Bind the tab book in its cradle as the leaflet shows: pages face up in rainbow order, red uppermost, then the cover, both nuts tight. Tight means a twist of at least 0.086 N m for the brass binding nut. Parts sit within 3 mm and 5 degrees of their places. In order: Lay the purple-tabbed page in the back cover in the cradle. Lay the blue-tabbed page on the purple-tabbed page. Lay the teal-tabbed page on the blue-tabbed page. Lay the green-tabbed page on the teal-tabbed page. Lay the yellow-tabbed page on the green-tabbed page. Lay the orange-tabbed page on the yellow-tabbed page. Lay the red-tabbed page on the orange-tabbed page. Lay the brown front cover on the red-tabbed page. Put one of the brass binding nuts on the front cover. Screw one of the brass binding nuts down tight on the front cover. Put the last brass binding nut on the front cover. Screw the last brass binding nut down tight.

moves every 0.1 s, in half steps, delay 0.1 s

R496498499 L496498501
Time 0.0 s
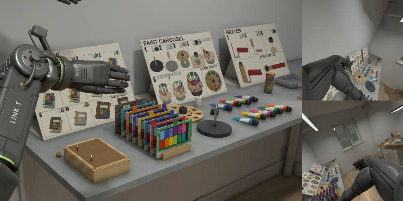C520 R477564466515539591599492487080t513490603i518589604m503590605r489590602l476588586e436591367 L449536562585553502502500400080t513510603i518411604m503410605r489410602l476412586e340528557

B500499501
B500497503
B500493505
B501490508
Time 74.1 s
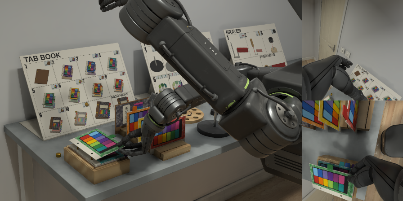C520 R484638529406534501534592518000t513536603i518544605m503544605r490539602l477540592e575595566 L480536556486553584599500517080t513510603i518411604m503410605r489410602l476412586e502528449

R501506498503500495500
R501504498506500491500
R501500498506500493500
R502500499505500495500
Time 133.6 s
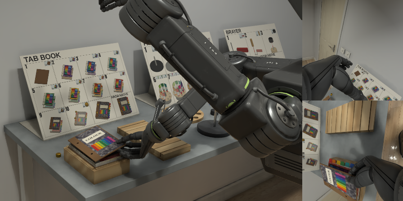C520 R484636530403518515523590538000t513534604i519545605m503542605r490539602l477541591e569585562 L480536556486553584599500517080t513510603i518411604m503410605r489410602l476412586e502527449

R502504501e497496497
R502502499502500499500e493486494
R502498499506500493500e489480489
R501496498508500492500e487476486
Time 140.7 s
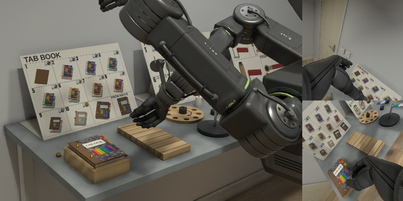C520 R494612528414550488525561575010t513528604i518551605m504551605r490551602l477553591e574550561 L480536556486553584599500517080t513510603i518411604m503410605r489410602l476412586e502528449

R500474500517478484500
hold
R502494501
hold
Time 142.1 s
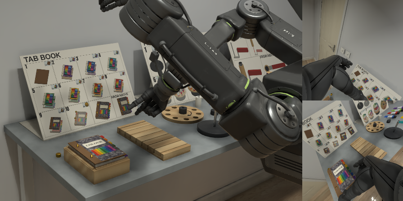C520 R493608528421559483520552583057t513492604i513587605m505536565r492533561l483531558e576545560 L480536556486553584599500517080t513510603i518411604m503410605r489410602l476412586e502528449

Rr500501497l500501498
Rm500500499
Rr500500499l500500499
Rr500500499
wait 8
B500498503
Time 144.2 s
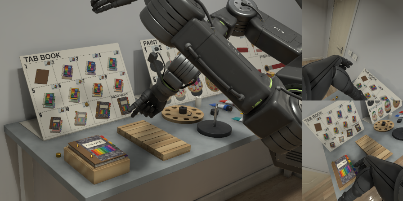C520 R492608523425559470506552585060t513489603i513588604m505536562r492533556l482532550e568545568 L474536547472553580594500533080t513510603i518411604m503410605r489410602l476412586e513528446

B510453571
B510451575
B511449578
B512447580
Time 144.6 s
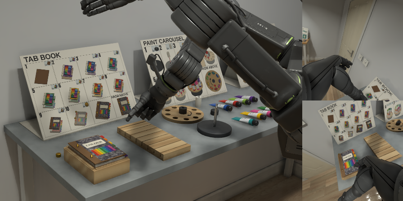C520 R491608515433559454488552585060t513489603i513588604m505536562r492533556l482532550e555545576 L468536535456553572585500552080t513510603i518411604m503410605r489410602l476412586e528528445

B512447580
B511448579
B511450577
B510452575
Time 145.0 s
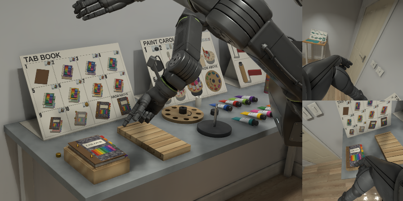C520 R491608507446559439468552579060t513489603i513588604m505536562r492533556l482532550e539545581 L464536521439553559570500571080t513510603i518411604m503410605r489410602l476412586e545528448

B509454570
B508457564
B508462558
B507467551
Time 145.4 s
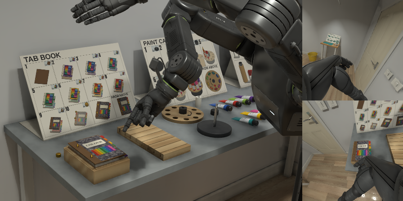C520 R494608500461559429452552570060t513489603i513588604m505536562r492533556l482532550e525545582 L465536508428553545553500585080t513510603i518411604m503410605r489410602l476412586e559528453

B505472543
B504477534
B503483525
B501490516
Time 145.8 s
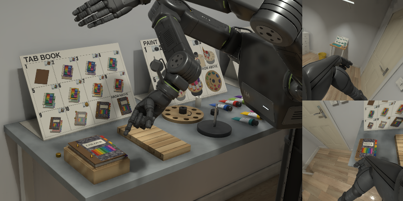C520 R496608496471559425443552563060t513489603i513588604m505536562r492533556l482532550e515545581 L466536500423553535541500591080t513510603i518411604m503410605r489410602l476412586e566528458

B500496506
hold
hold
hold
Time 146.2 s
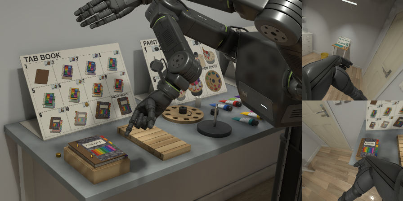C520 R496608495473559424441552561060t513489603i513588604m505536562r492533556l482532550e514545581 L466536498422553533538500592080t513510603i518411604m503410605r489410602l476412586e568528459

hold
hold
hold
hold
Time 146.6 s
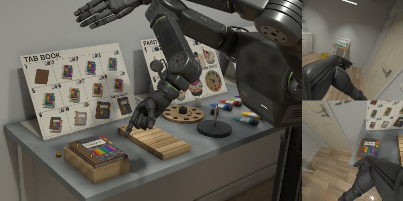C520 R496608495473559424441552562060t513489603i513588604m505536562r492533556l482532550e514545581 L466536498422553533538500592080t513510603i518411604m503410605r489410602l476412586e568528459

hold
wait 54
R480504520509486504500t500507502i500497501
R459512537516474508500t500511499i500492500
R443516549522464510500t500514494i500488494
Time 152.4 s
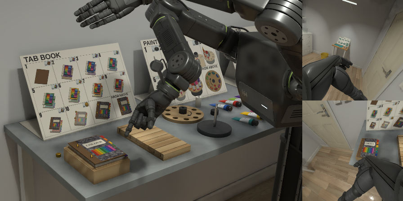C520 R496609495474560424439551561059t513490603i513587604m505536562r492533556l482532550e513545582 L466536498422553533538500592080t513510603i518411604m503410605r489410602l476412586e568528459

R441518552524462512500t500513488i500488489
R441516552526462513500t500510488i500490487
R443516551526462513500t500511492i500491492
R443516549524462512500t501511496i501490496
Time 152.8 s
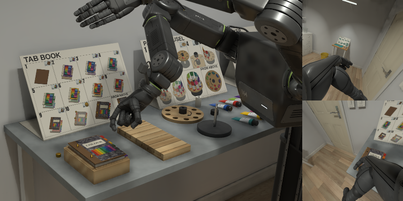C520 R485612504486569429423538552033t513507594i513571595m505536562r492533556l482532550e511546592 L466536498422553533539500592080t513510603i518411604m503410605r489410602l476412586e568528459

R442516549524462512500t501510498i501490499
R441518551524462512500t501504500i501495500e497504534
R441518551526462513500t500501500i500497500
R443516549526462513500t500499500
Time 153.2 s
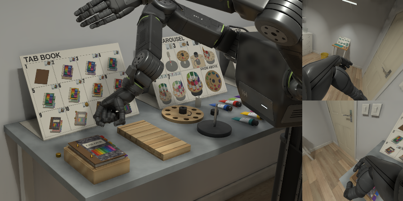C520 R475616513497579438410525536017t514518590i514560592m505536562r492533556l482532550e510547600 L466536498422553533539500592080t513510603i518411604m503410605r489410602l476412586e568528459

R443516549526462513500t500501500e494520531
R444518547526462511500t500499500i501498500e491532535
R443518549524462512500t500504499i501494498m500500498r500501498l500501498e490534530
R443518549524462512500t500501500i500499500m500501500r500501500l500501500e490536528
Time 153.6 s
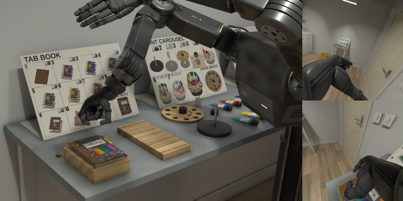C520 R465619522504587452402514517016t514519591i514559592m505536562r492533556l482532550e509550606 L466536498422553533538500592080t513510603i518411604m503410605r489410602l476412586e568528459

R443518549526462513500i499501500e491536525
R443518549526462513500m500500501r500500501l500500501
R444516547526462513500
R444518547524462512500i500501500
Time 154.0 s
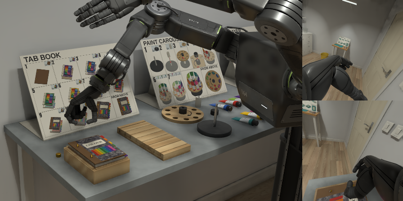C520 R454623531507594467400506495015t514520591i514558591m505537562r492534556l482533550e508555611 L466536498422553533538500592080t513510603i518411604m503410605r489410602l476412586e568528459

R444518547524462512500
R446520548524462512500
R448520546523464514500
R454524542524466512500
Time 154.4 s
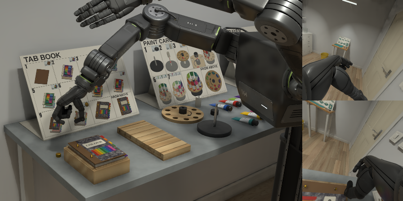C520 R444627540507598483404501472015t514520591i514559591m505536562r492534556l482533550e507560612 L466536498422553533538500592080t513510603i518411604m503410605r489410602l476412586e568528459

R459528537520470511500
R468536529516476508500
R475544522513482507500
R486552513
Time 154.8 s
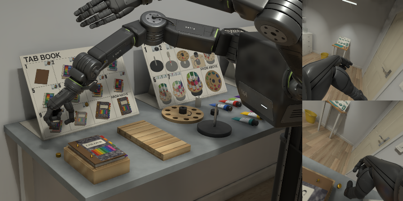C520 R436632547502600496411500454015t514520591i514559591m505536562r492534556l482533550e506566611 L466536498422553533538500592080t513510603i518411604m503410605r489410602l476412586e568528459

R494556507503494503500
R499560502
R502560501
R504550501
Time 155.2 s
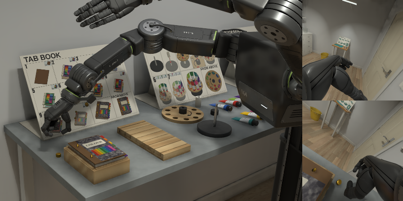C520 R433642549501600500414501449015t514520591i514559591m505536562r492534556l482533550e505572610 L466536498422553533538500592080t513510603i518411604m503410605r489410602l476412586e568528459

R504538501
R502520501
R502510501
R504502499
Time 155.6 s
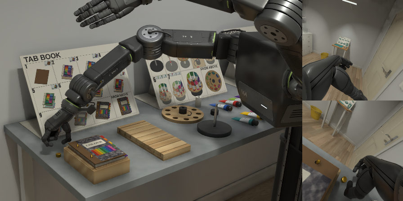C520 R433650549501600500414500449015t514520591i514559591m505536562r492534556l482533550e505577608 L466536498422553533538500592080t513510603i518411604m503410605r489410602l476412586e568528459

hold
hold
hold
hold
hold
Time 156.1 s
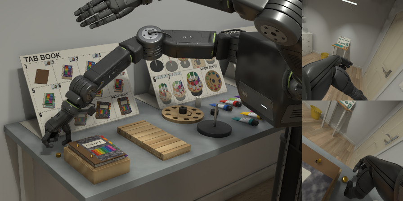C520 R433651549500600500414500449015t514520591i514559591m505536562r492534556l482533550e505577608 L466536498422553533538500592080t513510603i518411604m503410605r489410602l476412586e568528459

hold
R504498499
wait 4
R504502499
R504508499
R504512499
R502512499
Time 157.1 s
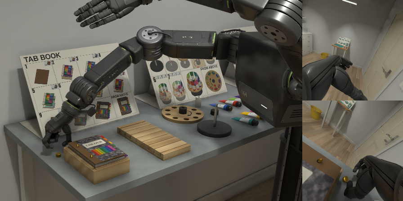C520 R433652549500600500414500449015t514520591i514559591m505536562r492534556l482533550e505578608 L466536498422553533538500592080t513510603i518411604m503410605r489410602l476412586e568528459

R502512499
R504512499
R504512499
R504512499
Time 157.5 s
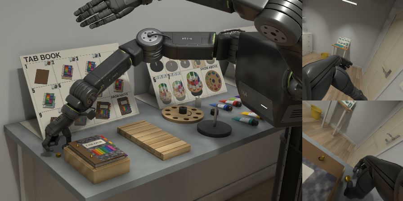C520 R433654549501600500414500449015t514520591i514559591m505536562r492534556l482533550e504579607 L466536498422553533538500592080t513510603i518411604m503410605r489410602l476412586e568528459

R502510501
R502510501
R504512499
R504512499
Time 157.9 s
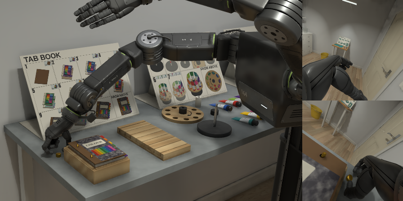C520 R433656549500600500414500449015t514520591i514559591m505536562r492534556l482533550e504581606 L466536498422553533538500592080t513510603i518411604m503410605r489410602l476412586e568528459

R504510499
R504508499501500502500
R504506499
R504504499
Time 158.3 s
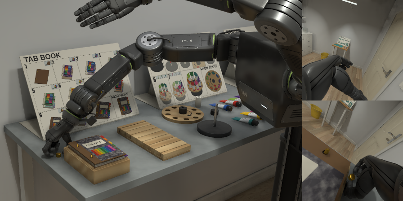C520 R434659548500600500414500449015t514520591i514559591m505536562r492534556l482533550e504582605 L466536498422553533538500592080t513510603i518411604m503410605r489410602l476412586e568528459

R502504501
R502504501
R504504501
R504504501
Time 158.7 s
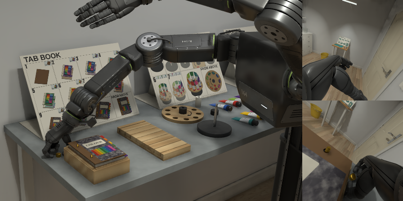C520 R433660548499600500414500449015t514520591i514559591m505536562r492534556l482533550e504583605 L466536498422553533538500592080t513510603i518411604m503410605r489410602l476412586e568528459

R504506501
R504498501i500500501
hold
hold
hold
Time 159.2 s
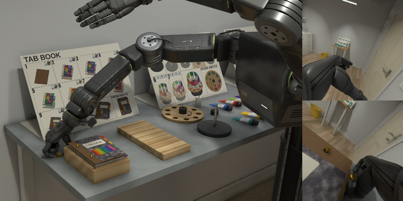C520 R433659548500600500414500449015t514520591i514559591m505536562r492534556l482533550e504583605 L466536498422553533538500592080t513510603i518411604m503410605r489410602l476412586e568528459

hold
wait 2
R503498503499500498500t500503500i500497501
R503498505t500505500i500495500
hold
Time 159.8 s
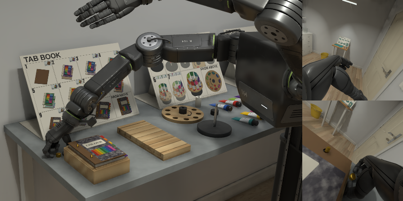C520 R433659549500600500414500449013t514521591i514558592m505536562r492534556l482533550e504583605 L466536498422553533538500592080t513510603i518411604m503410605r489410602l476412586e568528459

Rt501503500i501495500
Ri501495500
Rt501502500i501495500
Rt500502500i500495500
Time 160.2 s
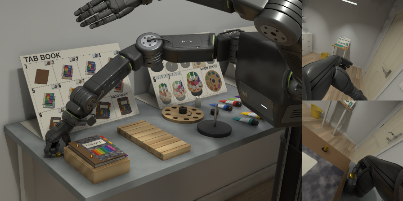C520 R433659549501600500414500449006t515525591i515552592m505536562r492534556l482533550e505583606 L466536498422553533538500592080t513510603i518411604m503410605r489410602l476412586e568528459

Rt500502499i500497499
Rt501510495i502490494m500500498r500500498l500500498
Rt502518489i504484488m500500497l501500498
R504496499t502519488i504482487r500500497
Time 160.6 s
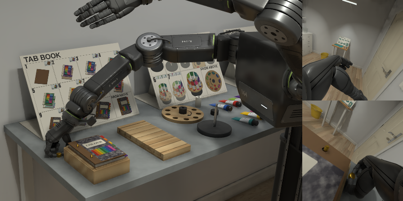C520 R433659549501600500414501449004t515526590i516550591m505536561r492534555l482533549e505583606 L466536498422553533538500592080t513510603i518411604m503410605r489410602l476412586e568528459

R504484499t502520489i504480487m500500497l501500498
R504468499t502520488r500500498
R502446501m500500497r500500498l500500498
R504430501i504480485r500500498l500500498
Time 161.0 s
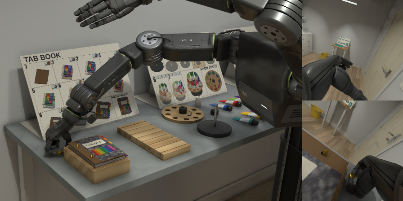C520 R434656549501600500414500449004t515526591i515549592m505536558r492534552l483533547e504581606 L466536498422553533538500592080t513510603i518411604m503410605r489410602l476412586e568528459

R510424494500498500500
R518428486500494500500m500500498r500500498l500500498
R532440471500490500500
R549454457500482500500
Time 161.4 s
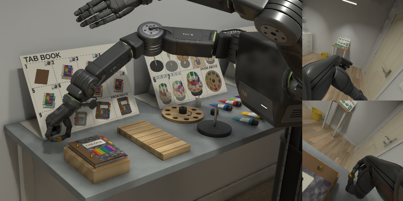C520 R435644548500600499415500448003t515527591i516550592m505536555r492534550l482533545e505574609 L466536498422553533538500592080t513510603i518411604m503410605r489410602l476412586e568528459

R568470437500476500500i504480485m500501498r500501498l500501499
R585484423500470500500
R596492412500466500500e499480473
R596498410501464498500
